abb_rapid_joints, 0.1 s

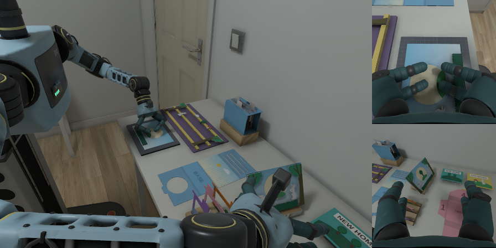R joints 79 84 -79 71 139 -52 27, 579 -505 223, 73 45 -51, 52 -85 0, 112, tips 19 -66 131, 19 66 131, -19 66 131, -19 -66 131. L joints 25 50 -51 120 -115 55 -115, 399 55 8, 18 -63 -76, -97 -26 -1, 20, tips 19 18 109, 19 -18 109, -19 -18 109, -19 17 107. Torso joints 669. Base. Camera 363 -705 565, 19 81 -56, 98 -21 3
T_ROB_R: MoveAbsJ [78.9,83.9,-78.8,71.0,138.7,-51.9,27.3], vmax, fine, tool0;
T_ROB_R: g_MoveTo 111.7;
T_ROB_R: Set_thumb [18.6,-65.9,131.1];
T_ROB_R: Set_index [18.6,65.7,131.2];
T_ROB_R: Set_middle [-18.6,65.7,131.2];
T_ROB_R: Set_ring [-18.6,-65.7,131.2];
T_ROB_L: MoveAbsJ [24.6,50.0,-50.8,120.3,-114.5,54.8,-114.7], vmax, fine, tool0;
T_ROB_L: g_MoveTo 20.3;
T_ROB_L: Set_thumb [18.6,18.4,109.5];
T_ROB_L: Set_index [18.6,-18.2,109.3];
T_ROB_L: Set_middle [-18.6,-18.1,109.2];
T_ROB_L: Set_ring [-18.6,16.6,106.8];
Set_torso [669.2];
Set_base [0.0,0.0,0.0];

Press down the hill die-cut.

T_ROB_R: MoveAbsJ [79.0,83.7,-78.8,70.8,138.6,-52.0,27.4], vmax, fine, tool0;
T_ROB_L: MoveAbsJ [24.4,49.9,-51.0,119.8,-114.7,54.4,-115.1], vmax, fine, tool0;
T_ROB_L: Set_thumb [18.6,18.4,109.4];
T_ROB_L: Set_index [18.6,-18.3,109.2];
T_ROB_L: Set_middle [-18.6,-18.8,109.6];
T_ROB_L: Set_ring [-18.6,20.4,111.4];
Set_base [-0.1,0.1,0.0];
